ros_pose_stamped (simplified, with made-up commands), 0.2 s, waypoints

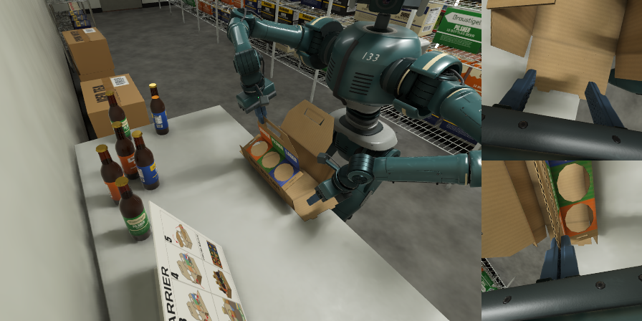R 407 -59 1037, -32 0 -95, 95 0 -32, 1. L 347 192 870, 1 -43 -90, -100 0 -1, 69. Base. Camera 857 551 1507, -39 -65 -65, -86 51 1
right_pose: {position: {x: 0.4073, y: -0.0594, z: 1.0367}, orientation: {x: -0.699, y: -0.697, z: 0.114, w: 0.112}}
right_gripper: {position: 0.0012}
left_pose: {position: {x: 0.3467, y: 0.1923, z: 0.8697}, orientation: {x: 0.690, y: -0.690, z: 0.157, w: 0.152}}
left_gripper: {position: 0.0692}
base: {forward: 0.0000, left: 0.0000, turn_left: 0.000}

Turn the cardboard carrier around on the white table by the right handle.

right_pose: {position: {x: 0.4071, y: -0.0597, z: 1.0367}, orientation: {x: -0.699, y: -0.697, z: 0.113, w: 0.112}}
right_gripper: {position: 0.0005}
left_pose: {position: {x: 0.3465, y: 0.1922, z: 0.8699}, orientation: {x: 0.690, y: -0.690, z: 0.157, w: 0.152}}
base: {forward: 0.0015, left: 0.0253, turn_left: 0.000}
